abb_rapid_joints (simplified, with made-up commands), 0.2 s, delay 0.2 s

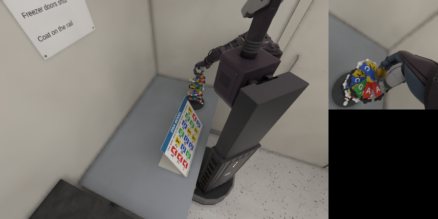R joints 87 42 -112 129 35 -60 78, 425 -46 1064, 0 0 -100, 88 47 0, 19, tips 13 23 104, 21 55 106, 5 55 105, -8 35 48, -18 34 44. Torso joints 836. Base. Camera -348 507 1752, 62 -22 -76, -38 -92 -5
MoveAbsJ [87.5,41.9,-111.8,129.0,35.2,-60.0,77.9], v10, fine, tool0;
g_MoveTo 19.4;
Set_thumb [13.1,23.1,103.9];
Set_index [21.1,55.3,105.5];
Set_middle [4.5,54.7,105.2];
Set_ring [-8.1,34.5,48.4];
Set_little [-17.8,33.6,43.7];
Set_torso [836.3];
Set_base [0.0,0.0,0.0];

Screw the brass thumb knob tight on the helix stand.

MoveAbsJ [93.1,28.8,-118.1,129.4,38.6,-81.4,116.0], v300, fine, tool0;
g_MoveTo 4.9;
Set_thumb [15.2,38.0,100.0];
Set_index [18.7,45.9,102.9];
Set_middle [4.7,45.8,102.0];
Set_ring [-8.2,34.7,48.1];
Set_little [-17.8,34.6,42.7];
